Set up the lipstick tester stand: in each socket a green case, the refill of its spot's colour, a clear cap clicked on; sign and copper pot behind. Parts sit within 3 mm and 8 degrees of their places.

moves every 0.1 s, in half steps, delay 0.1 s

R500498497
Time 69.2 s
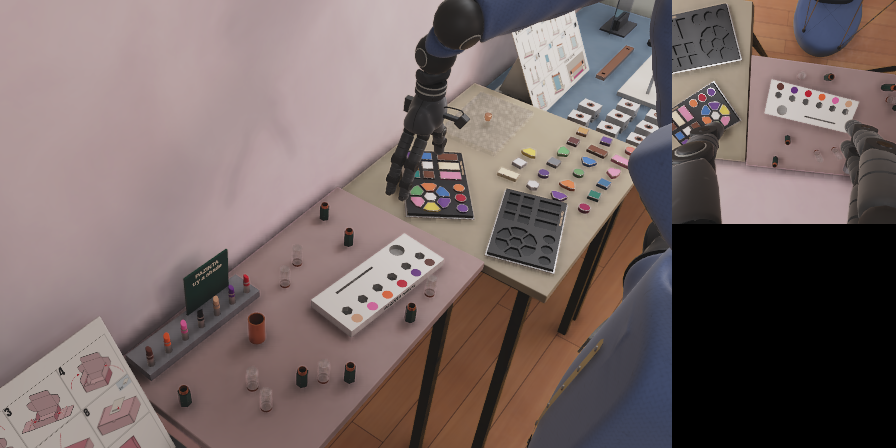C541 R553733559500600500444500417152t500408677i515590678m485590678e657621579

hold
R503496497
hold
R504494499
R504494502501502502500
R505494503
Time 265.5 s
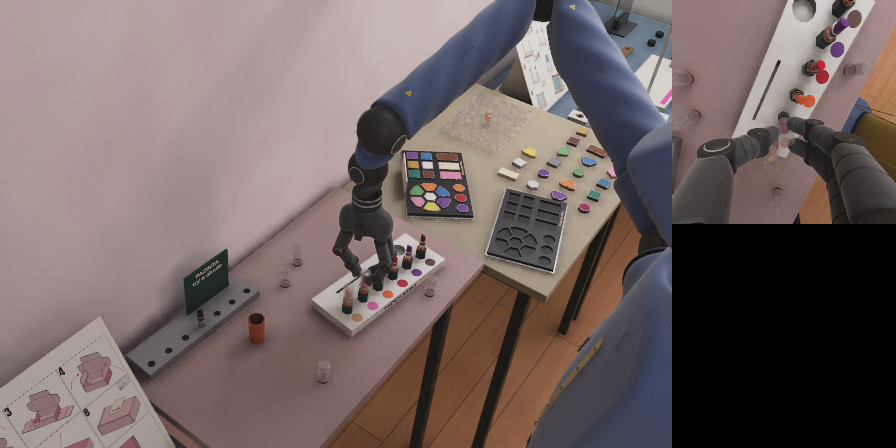C541 R526778525504600495592494462008t500484676i515513677m485516677e605645584

R502500499500540500500
R502500499500540500500
R502500499500540500500e508512506
R502498499500540500500
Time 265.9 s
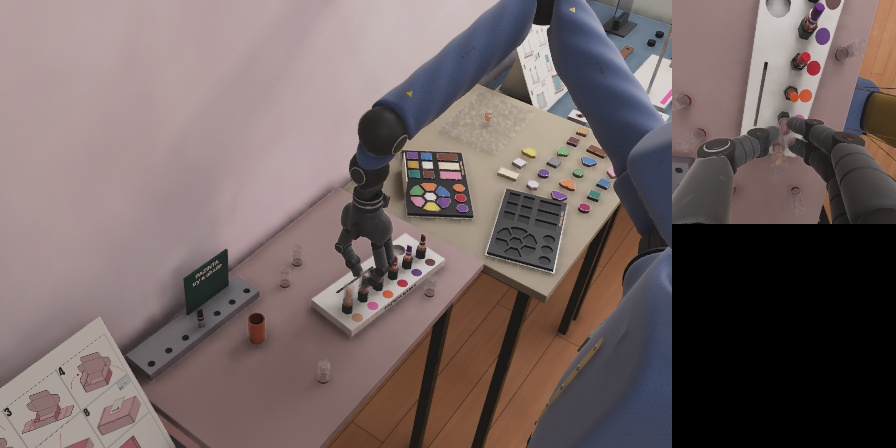C541 R526778525503600494578494438008t500484676i515513677m485516677e607648586

R502498499501540502500
R503500497501538502500
R502500496500524500500
hold
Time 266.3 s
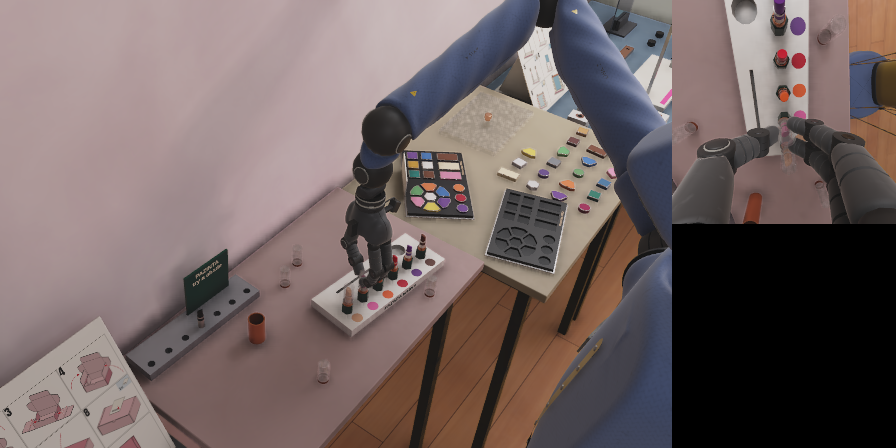C541 R526779526500600494558495419008t500484676i515513677m485516677e608650587

hold
R500498497
hold
hold
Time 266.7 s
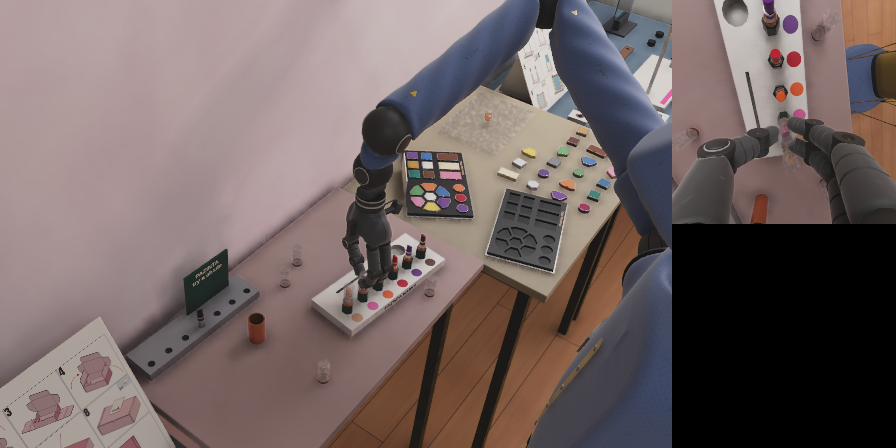C541 R526779525501600494557495418008t500484676i515513677m485516677e608650587

R502502499
R500506497
R500508497
R500510497
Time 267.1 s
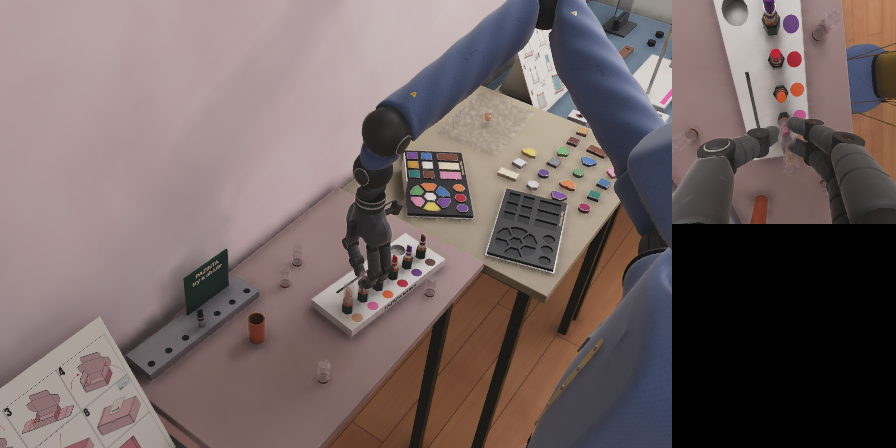C541 R526780526501600494557495418008t500484675i515513677m485516677e608650587

R500512497
R500516497
R502520499e493510501
R502522499i500483492m500482493
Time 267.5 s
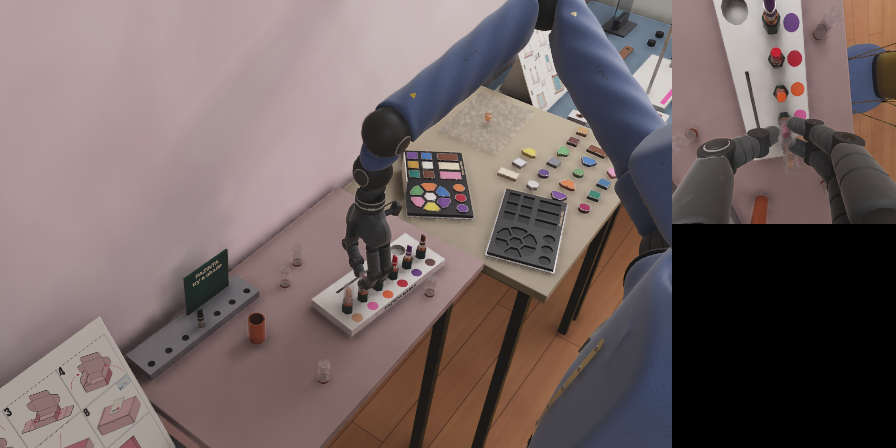C541 R526780526500600494557494418008t500484675i515512677m485516677e608651588

R500498497
hold
hold
hold
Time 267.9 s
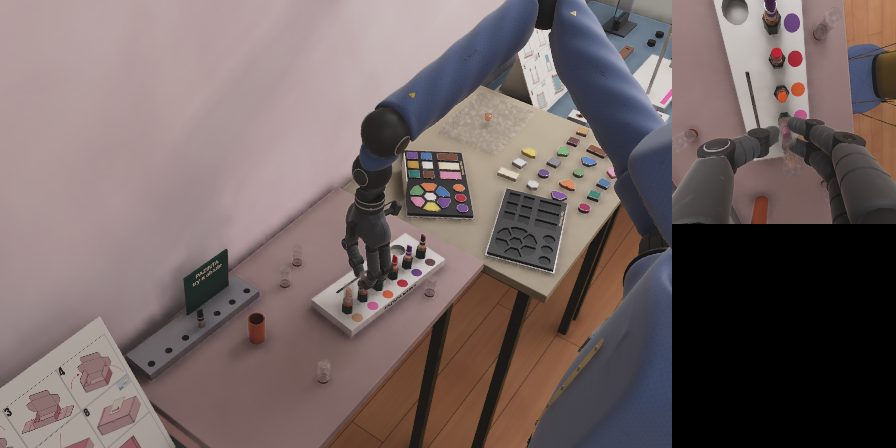C541 R526780526501600493557494418008t500484675i515513677m485517677e608650587

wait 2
R500498497
hold
R500498497
hold
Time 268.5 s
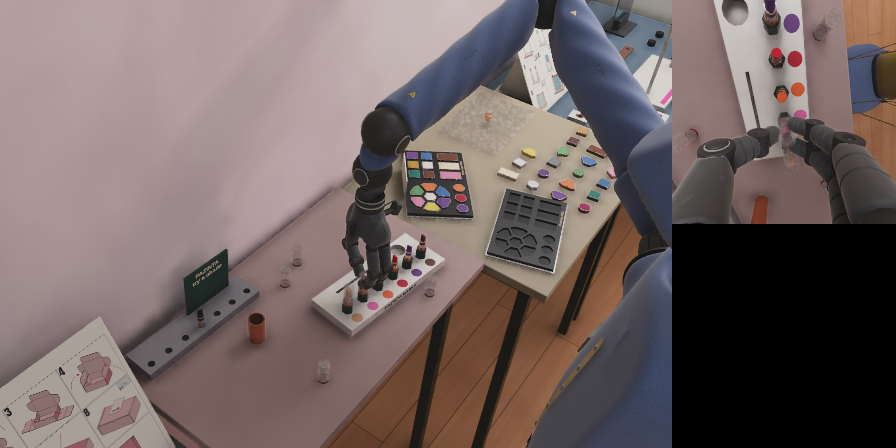C541 R526780526501600494557494418008t500484675i515513677m485517677e608650587

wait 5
Rt500513494i500490496m500489496
Rt500501500i500499500m500499500
Rt500499500i500501500m500501500
Rt500498500i500502500m500502500
Rt500497500i500503500m500503500
Rt500494500i500509500m500506500
Rt500493500i500511500m500508500
Rt500495501i500511501m500507501
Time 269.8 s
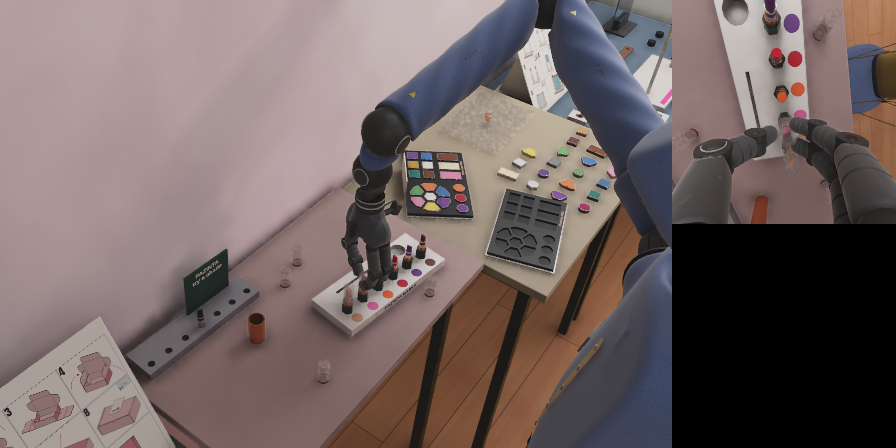C541 R526780526501600494557494418020t500478676i515519677m485522678e608650587

Ri500509501m500505500
Ri500507501m500503500
R500490497t500499500i500500501m500499500
R502474496i500497500m500497500
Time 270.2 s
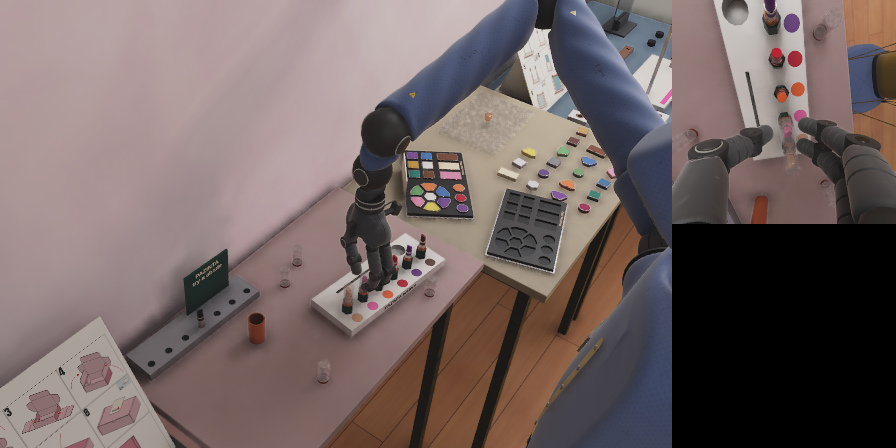C541 R526780526501600494557494418032t500474677i515529678m485528678e608650587

R498460486i500496500
R489452465502496499500
R476458441502492499500e460470471
R466476416503488500500e434478462
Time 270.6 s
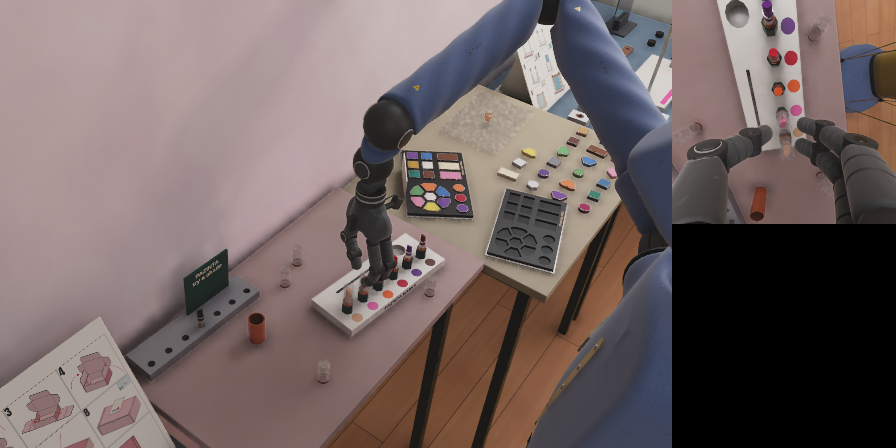C541 R525772521501600494558495419029t500474676i515525678m485525678e605644583

R461496405501486502500e418490457
R458506399500486500500e411496455
R460504400500484500500e413498451
R461506399501484502500e413502448
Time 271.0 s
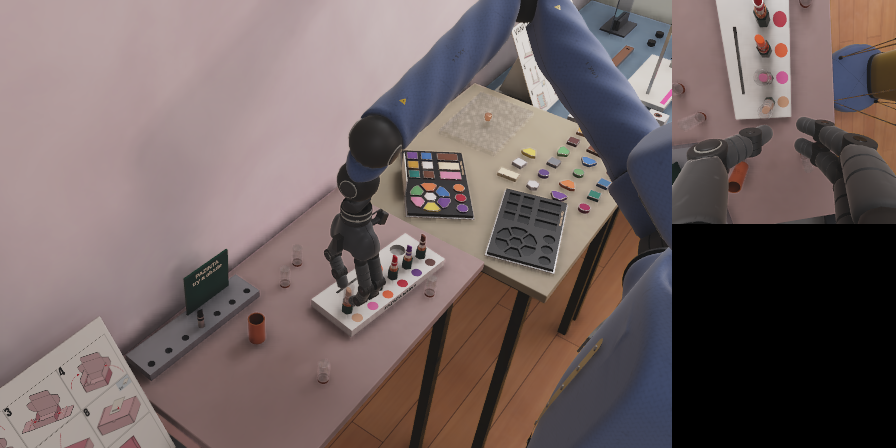C541 R517771504501600495565496424029t500474676i515525678m485525678e591642576

R463510401501484502500e415506446
R462520403501486502500e415512444
R467530415500488500500e424520451
R477536439498490501500
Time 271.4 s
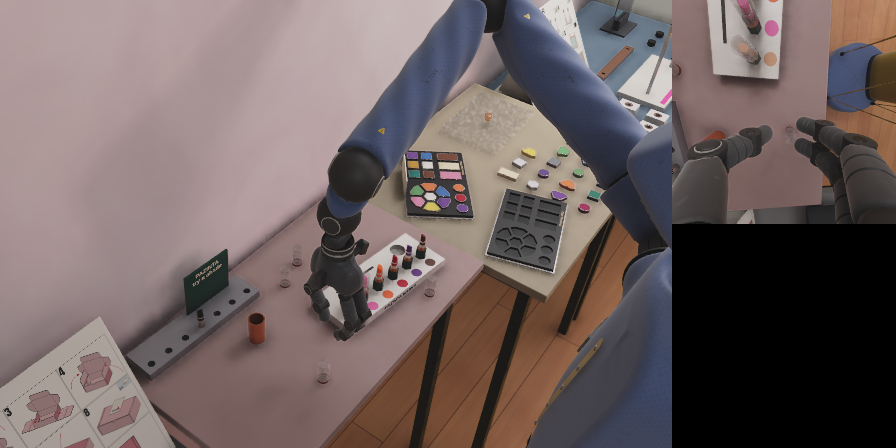C541 R509774484501600497573497432029t500474676i515525678m485525678e572642563

R487536464498494501500
R495528485500496503500
R499520493
R502512496
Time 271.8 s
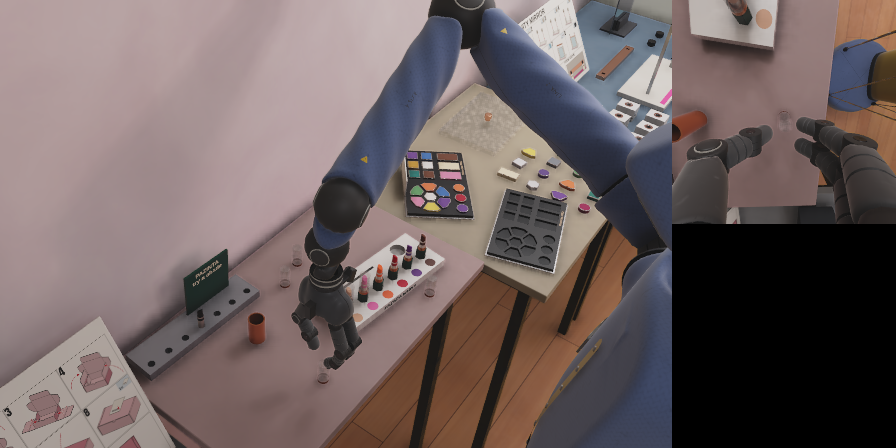C541 R506782475501600497577497436029t500474676i515525678m485525678e562647557

R500506497500500500500
hold
hold
R500498497
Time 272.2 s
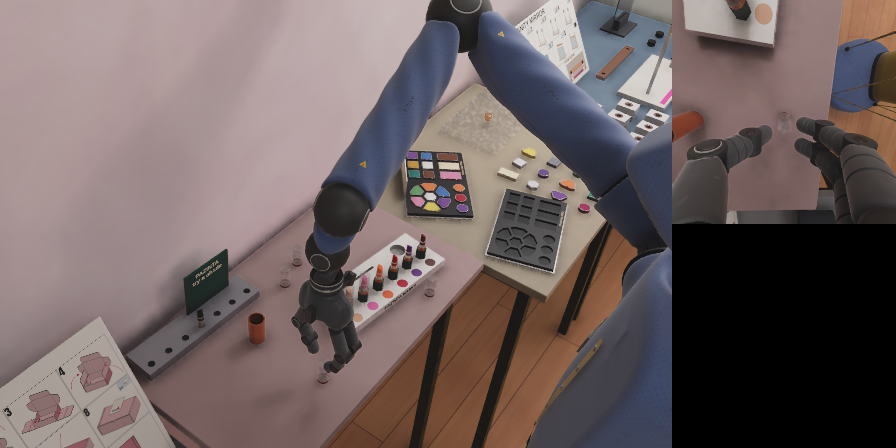C541 R506784475501600497577497436029t500474676i515525678m485525678e562648557

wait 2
R500518497
R500536497
R500540497
R500528497e490516498
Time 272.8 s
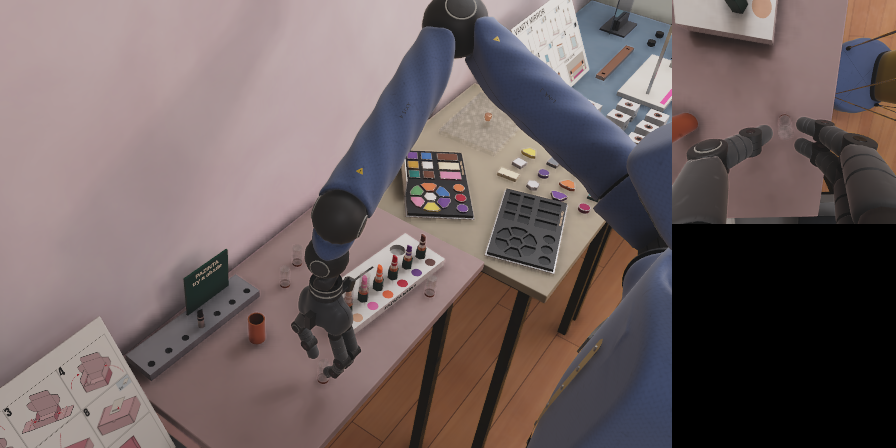C541 R506789475501600496577497436029t500474676i515525678m485525678e560651557

R502514499e496508498
hold
hold
hold
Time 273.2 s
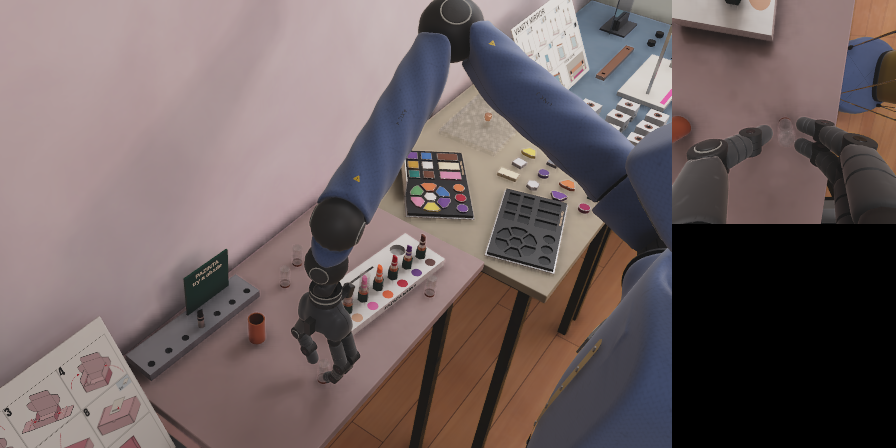C541 R506792475501600497577497436029t500474676i515525678m485525678e559653557

R500498497t500504500i500496500m500497500
Rt500505500i500495500m500496500
Ri500495500m500496500
Rt500505500i500495500m500496500
Rt500505500i500495500m500496500
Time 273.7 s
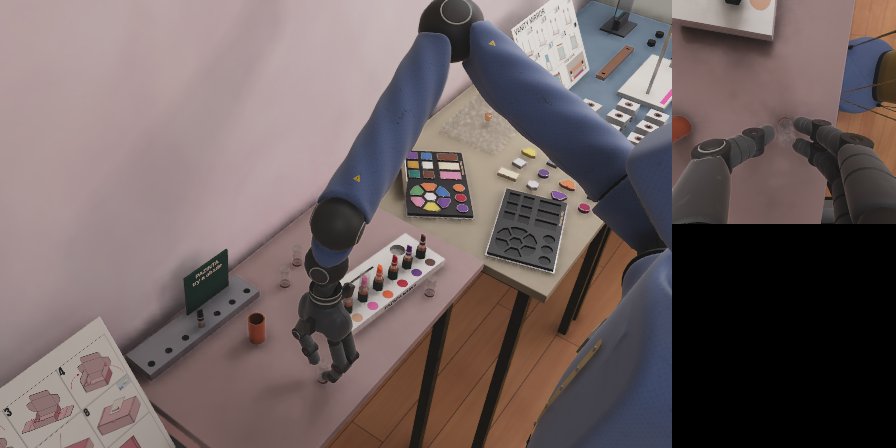C541 R506792475501600497577497436020t500478676i515520678m485522678e559653557

Rt500505500i500495500m500496500
Rt500505500i500495500m500496500
Rt500499500i500495500m500501500
Rt500509496i500494497m500494497
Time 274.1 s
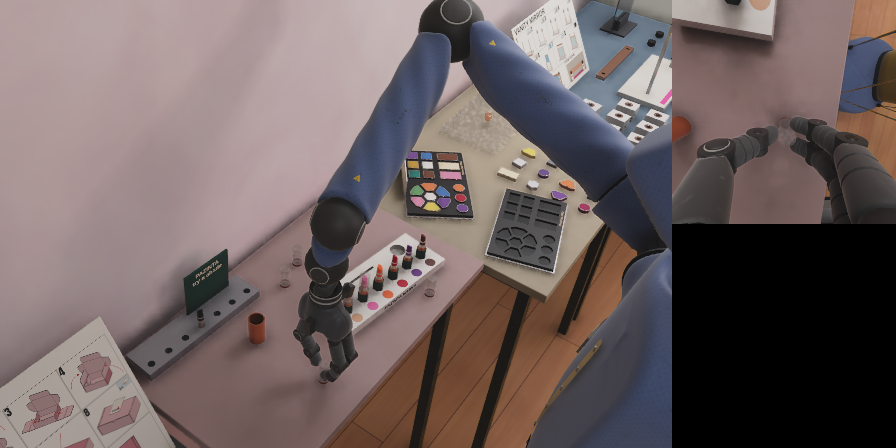C541 R506791475501600497577497436013t500482677i515516679m485519678e559653557

Rt500518491i500487494m500486494
R502496499t500520491i500487494m500485495
R503478500500498500500t500517493i500488495m500487496
R506458508500496500500
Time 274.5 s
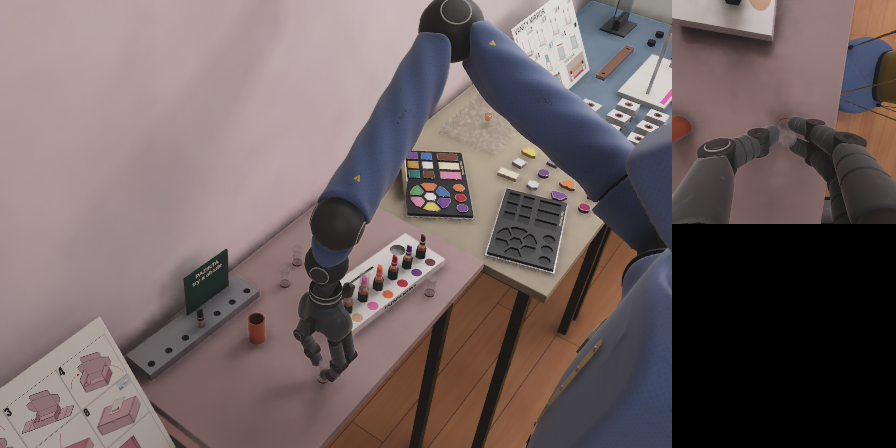C541 R506791475501600496577497436009t500485675i515514677m485518677e560652557

R519442534500494500500t500516493m500486495
R532436559500490500500i500487495
R541440578500488500500t500517492m500485494e587458549
R546450587502488499500t500520491i500485494m500483494e592462550
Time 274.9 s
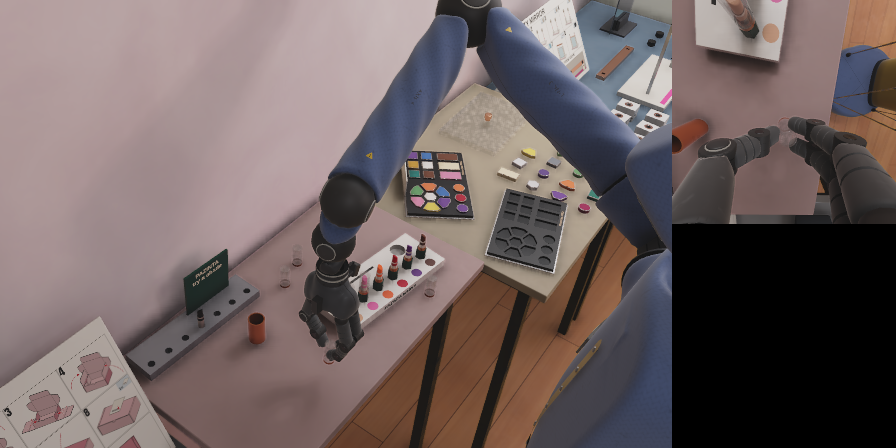C541 R509781482501600496580497440009t500485676i515514677m485518678e569646563

R545454590502486499500t500521490i500484493m500482493e595470550
R547454589502484499500t500523489i500483492m500481492e598480550
R547454589502484499500e600480546
R548456590502486499500t500522489e602480539
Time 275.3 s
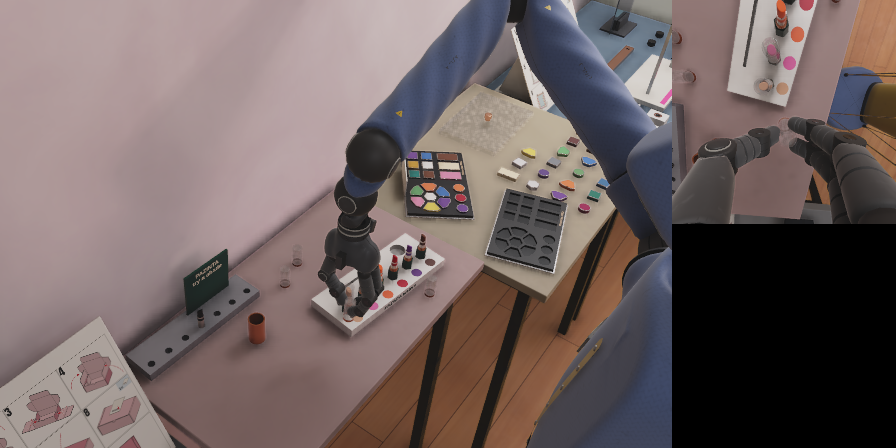C541 R519771502501600497586497448008t500485675i515514677m485518678e589639573

R547456592502486499500e601482535
R547460592502486499500e597490533
R544476586502488499500e587500531
R539494577502490499500e573510527
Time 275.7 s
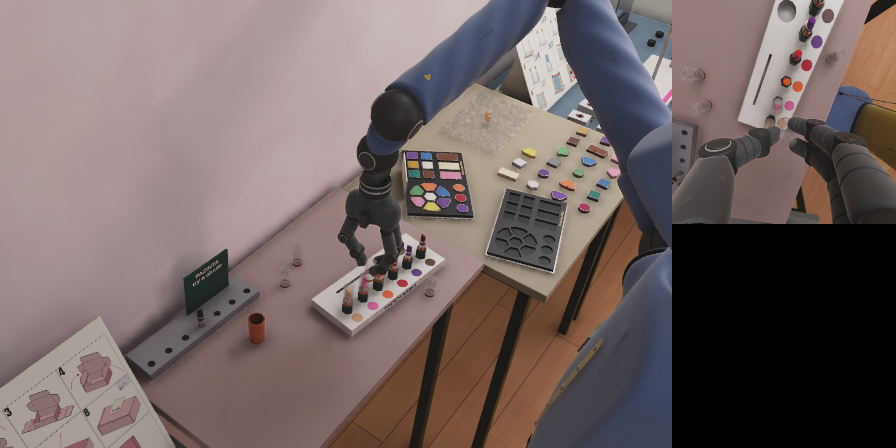C541 R529762521501600497591497458008t500485675i515514677m485518677e611636581

R527514553502492499500e542518522
R514524525
R504524505
R502516499
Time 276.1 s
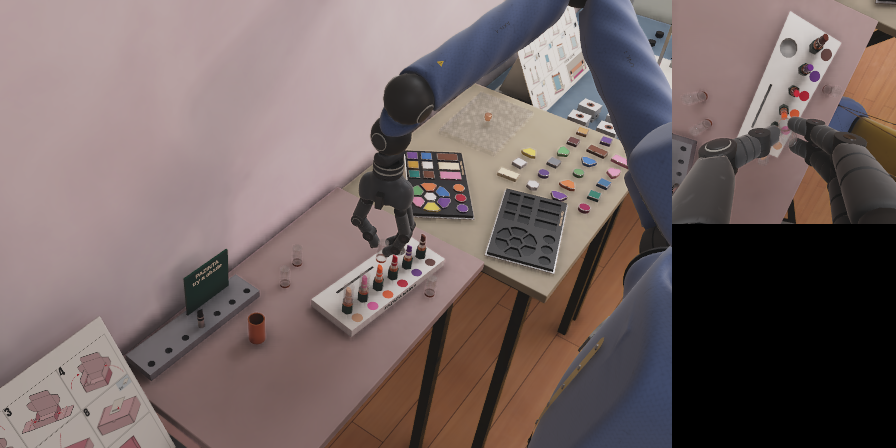C541 R535764534502600496593497463008t500485675i515514677m485518677e622638586

R500506497
hold
hold
hold
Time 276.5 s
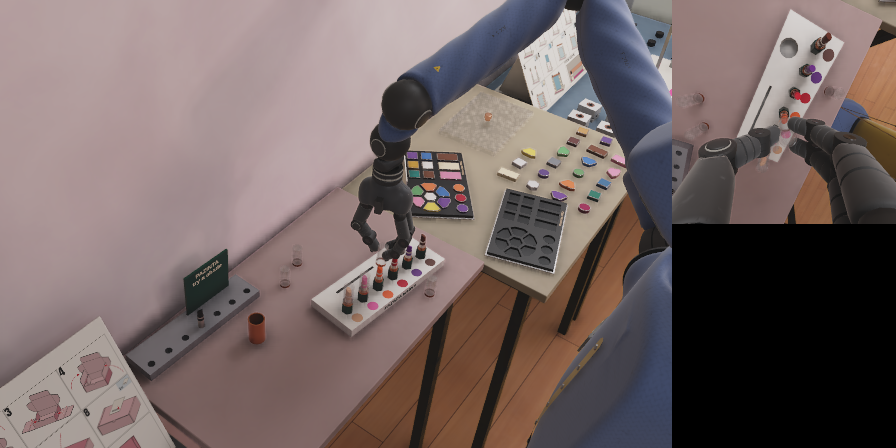C541 R535767534502600497593497463008t500485675i515514677m485518677e621639586

hold
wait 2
R500510500497498497500
R498522501493498495500
R497532503
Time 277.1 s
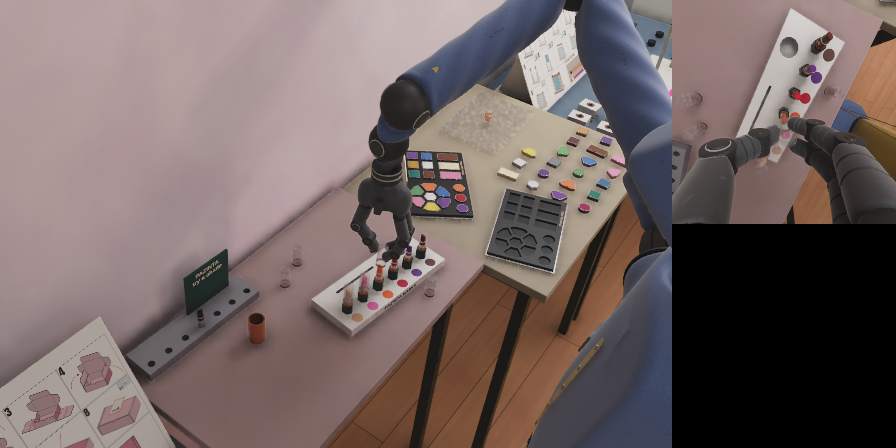C541 R535769534504600496593495464008t500485675i515514677m485518677e620640587

R497534500
R500532497
R502524496e491514502
R502514496
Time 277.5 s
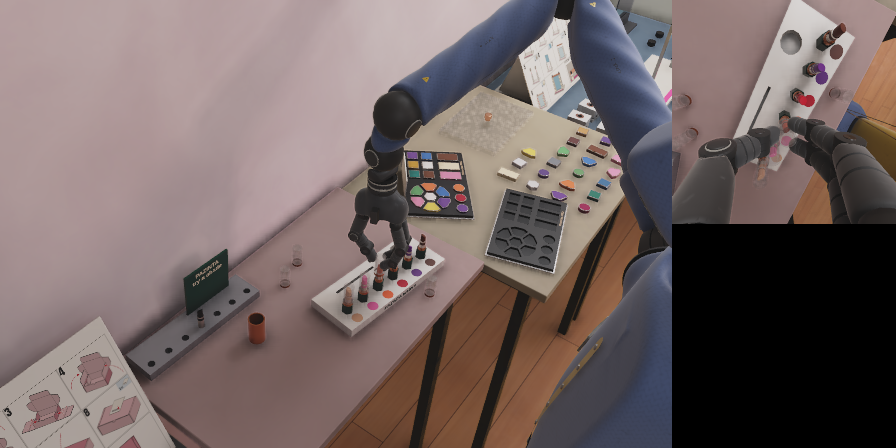C541 R534776535505600494593494464008t500485675i515514677m485518677e618645588

R500508497500504500500
R502504499500518500500
R502502499500532500500
R502500499500538500500
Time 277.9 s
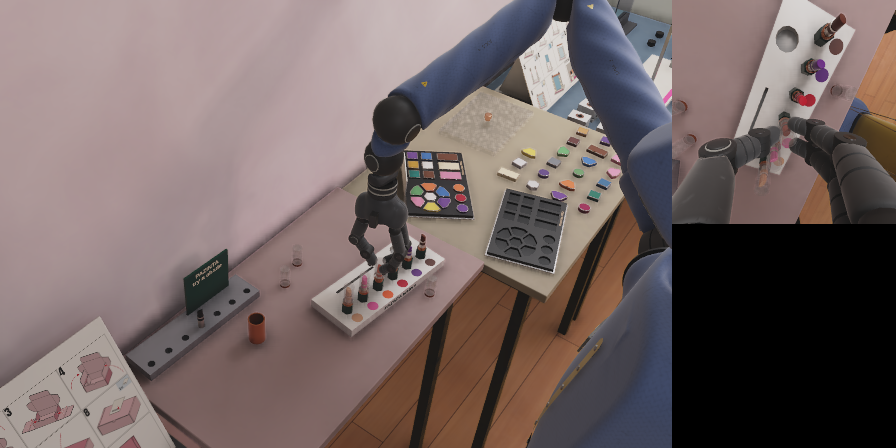C541 R534778535504600493588493453008t500485675i515514677m485518677e618647589

R502498499500540500500
R503498497500542500500e515510508
R503500497500542500500
R503500497500540500500
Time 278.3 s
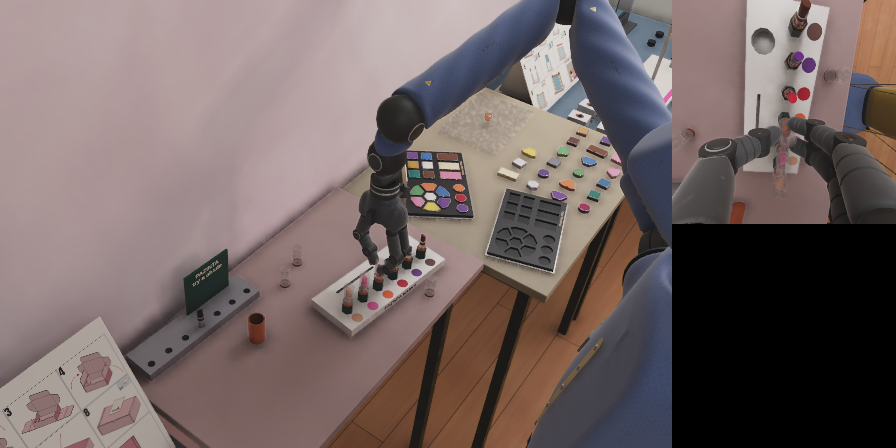C541 R535779535502600492573493432008t500485675i515514677m485518677e620649590

R502500499500536500500
R502500499500524500500
hold
hold
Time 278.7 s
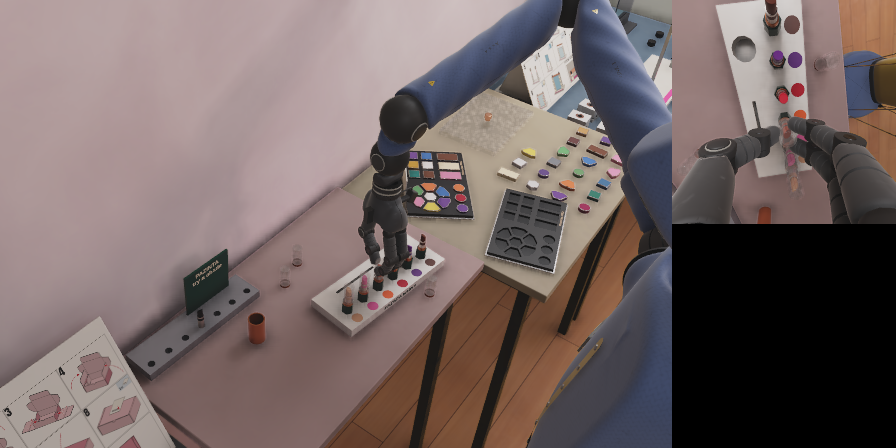C541 R535779535500600492556493418008t500485675i515514677m485518677e622651592

hold
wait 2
R500500497
R500504497
R500508497
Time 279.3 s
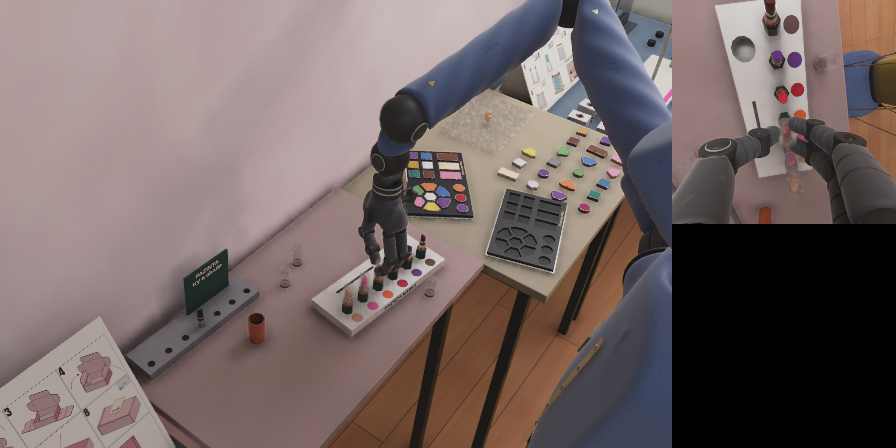C541 R535779535500600492557493418008t500485675i515514677m485518677e622651592

R500508497
R500510497
R502514499
R502516499
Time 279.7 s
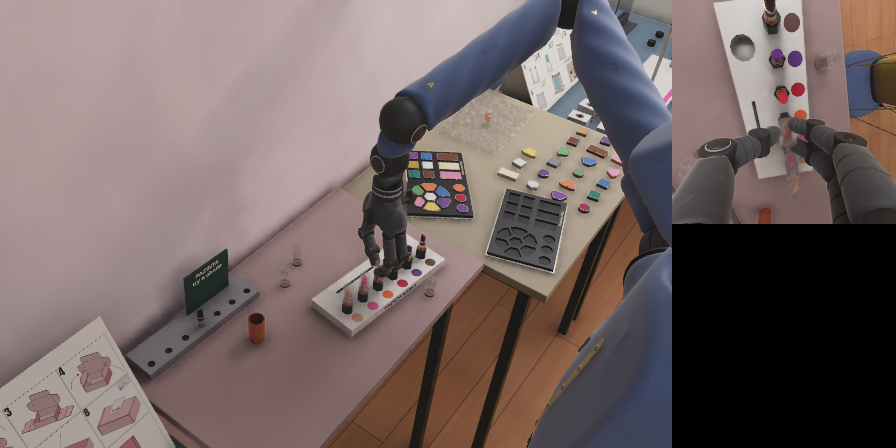C541 R535780535500600492557493418008t500485675i515514677m485518677e621652592

R503520497
R503522497
R500498497
hold
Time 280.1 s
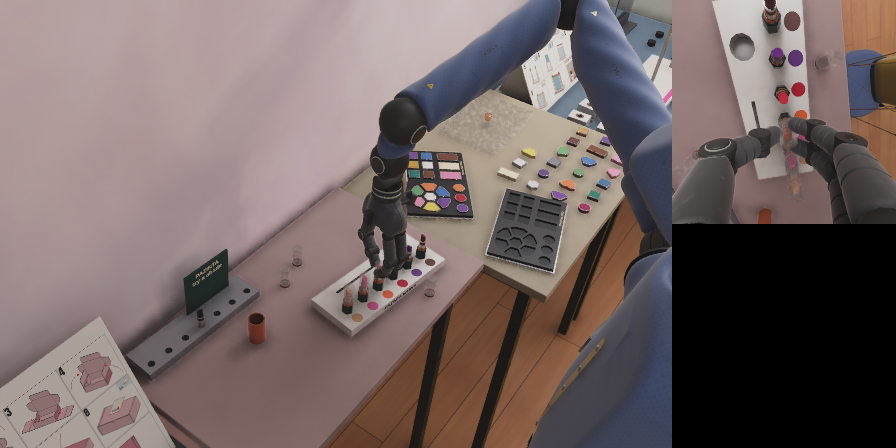C541 R535781535500600492557493418008t500486675i515514676m485518677e621653592

R500502497
hold
hold
hold
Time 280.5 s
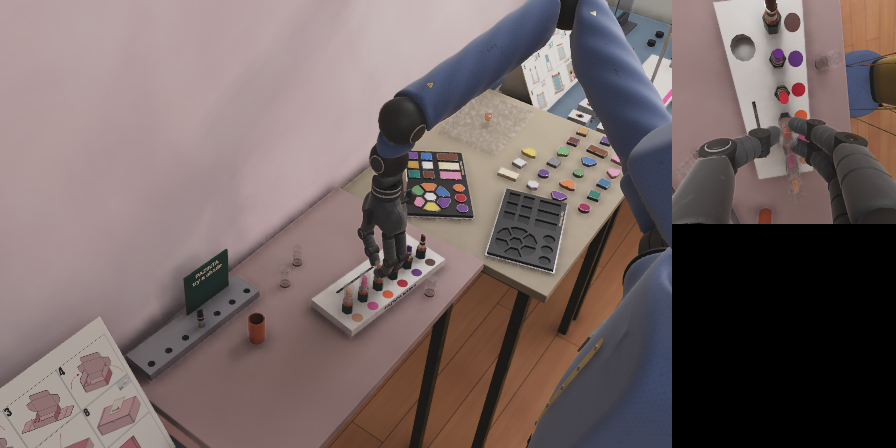C541 R535780535501600492557493418008t500486675i515514676m485518677e621652592

R500498497
hold
R500498497
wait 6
Rt500512495i500490497m500489497
Rt500501500i500499500m500499500
Rt500499500i500501500m500501500
R500498497t500498500i500502500m500502500
